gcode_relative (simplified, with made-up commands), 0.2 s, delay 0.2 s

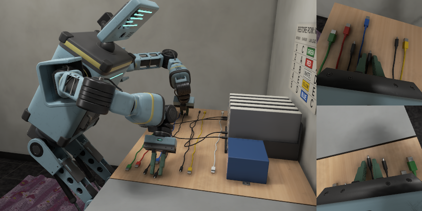R 465 -366 16, 0 -57 -82, -100 -1 1, 18. L 452 345 16, -2 58 -81, 100 3 -1, 18. Base. Camera 684 -1249 509, -23 94 -27, 97 24 1

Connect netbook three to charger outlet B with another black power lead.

T1 G91 G1 X-0.2 Y-0.3 Z-0.3 A0.0 B0.0 C0.0 S0.0
T2 G91 G1 X-0.4 Y0.3 Z0.4 A0.2 B-0.1 C0.1 S0.5
